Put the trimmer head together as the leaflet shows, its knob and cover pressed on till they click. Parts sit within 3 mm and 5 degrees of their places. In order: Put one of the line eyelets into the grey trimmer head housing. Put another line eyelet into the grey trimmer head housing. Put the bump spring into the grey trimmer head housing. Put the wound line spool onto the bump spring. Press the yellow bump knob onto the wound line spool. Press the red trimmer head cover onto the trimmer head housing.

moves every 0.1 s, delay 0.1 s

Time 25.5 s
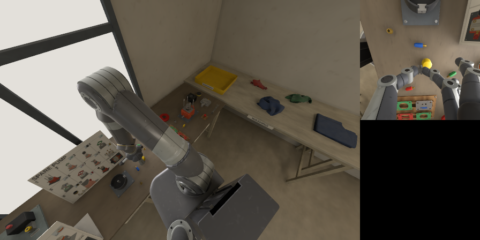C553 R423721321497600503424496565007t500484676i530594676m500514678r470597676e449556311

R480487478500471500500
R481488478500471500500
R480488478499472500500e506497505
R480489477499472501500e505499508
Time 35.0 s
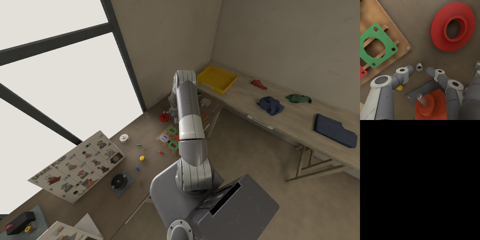C553 R487741426499600504479495598031t500472676i530624657m500526679r470625657e505590368

R500507500e500505501
Re500501500
hold
hold
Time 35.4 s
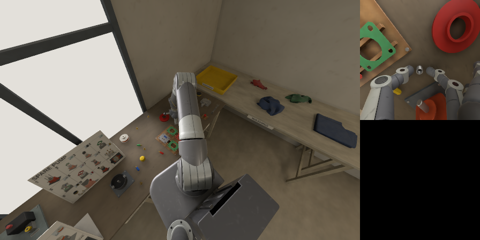C553 R487743426498600505479495598031t500472676i530624657m500526679r470625657e504593369

Rt500504500m500495499
R501500500t500505500m500494499
Rt500505500m500494500
Rt500505500m500495500
Rt500505500m500495500
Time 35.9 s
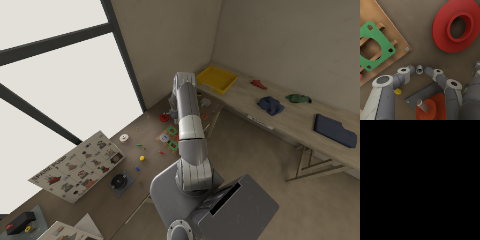C553 R487743426498600505479495598022t500476676i530624657m500521678r470625657e504593369

Rt500505500m500495500
Rt500501500m500499500
Rt500503499i500499501m500495498r500498501
Rt500506497i500496504m500489495r500493506
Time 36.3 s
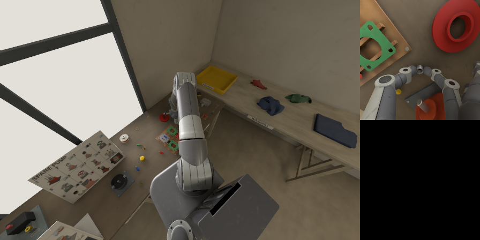C553 R487743426498600505479495598015t500480676i530624657m500518679r470625657e504593369

Rt500508496i500493506m500486494r500493506
Rt500508497i500492506r500492506
Ri500492506r500492506
R500498499i500492506r500492506
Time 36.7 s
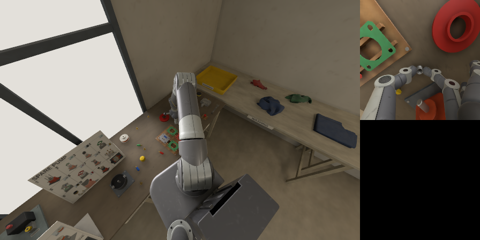C553 R487743426498600505479495598013t500480675i530618662m500517677r470617663e504593369

R498491496501500499500i500492505r500492505
R494482492i500492505r500492505
R487477482i500492505r500492505
R481477472i500492505r500492505
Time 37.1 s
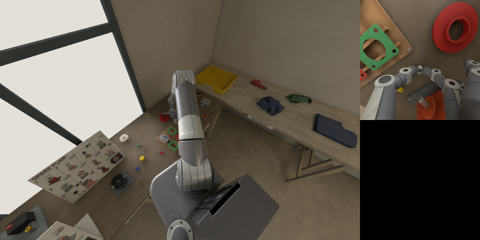C553 R486740424499600506479494598013t500480675i530608669m500516677r470607670e503589367

R474478461i500492505r500492504
R468480454i500492504
R465483450
R465486449499500500500r500497501
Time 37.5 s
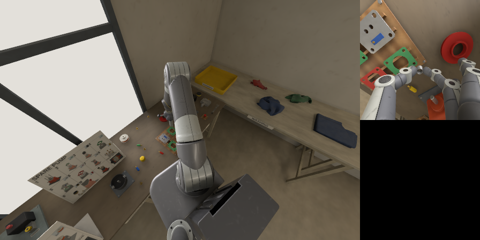C553 R475730409499600506479494598013t500480675i530599675m500516677r470598675e494575359

R465488449
R465489449
R465490448
R464490448
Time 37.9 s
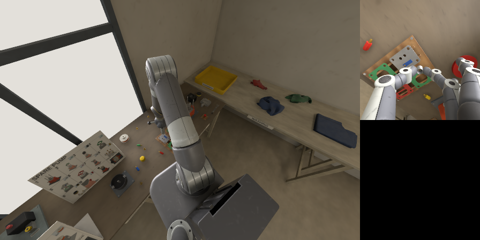C553 R461725389499600506479494598013t500480675i530596676m500516677r470595676e480565348

R464490448
R465490448
R465490448
R465490449e478489464
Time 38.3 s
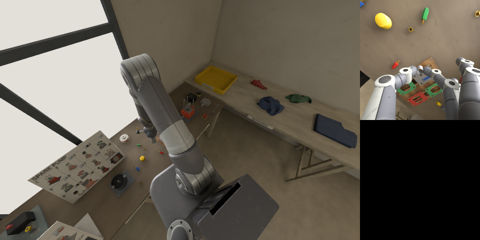C553 R444720363499600506479494598013t500480675i530596676m500516677r470595676e465558333

R465490449
R465490448
R465490448
R465491448
